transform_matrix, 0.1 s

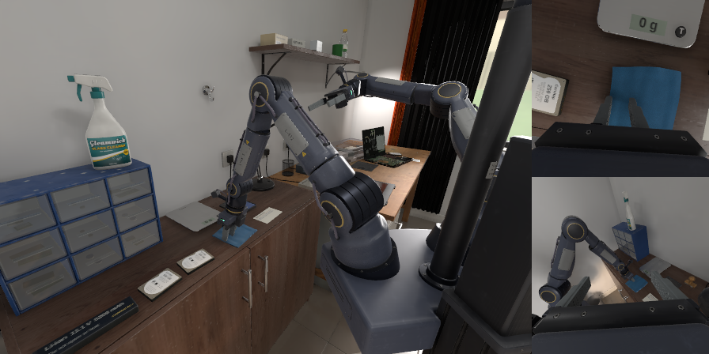R 509 137 1257, -35 87 -35, 93 29 -21, 110. L 371 500 801, 18 21 -96, 78 -63 0, 30. Camera -418 464 1333, 93 -12 -36, -13 -99 1
right matrix: 0.083 0.934 -0.346 0.509 0.396 0.288 0.872 0.137 0.915 -0.210 -0.346 1.257; gripper: 0.110
left matrix: 0.607 0.775 0.175 0.371 0.745 -0.632 0.212 0.500 0.275 0.001 -0.961 0.801; gripper: 0.030

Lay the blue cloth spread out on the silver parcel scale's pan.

right matrix: 0.083 0.934 -0.346 0.509 0.396 0.288 0.872 0.136 0.915 -0.210 -0.346 1.257
left matrix: 0.607 0.775 0.175 0.369 0.745 -0.632 0.213 0.500 0.275 0.001 -0.961 0.796
